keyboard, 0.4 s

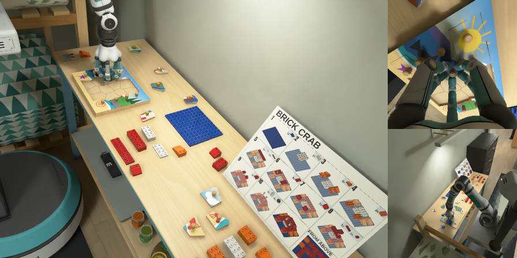R -252 754 1116, 0 100 0, 69 0 -73, 24, tips 0 -19 147, 18 -5 146, 12 16 147, -12 16 146, -18 -5 146. Base. Camera 792, 11 67 74, 99 -16 0

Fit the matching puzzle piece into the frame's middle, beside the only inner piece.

> r37 w8 z24 thumb 0 -9 0 index 7 -2 0 middle 4 5 0 ring -4 5 0 little -8 -3 0
